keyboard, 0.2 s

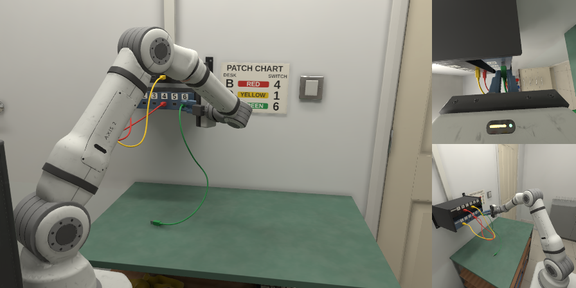R -100 185 1209, -75 0 66, 0 100 -1, 12. Base. Camera 1380, 0 25 97, 100 -1 0

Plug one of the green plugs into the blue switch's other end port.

> w4 x12
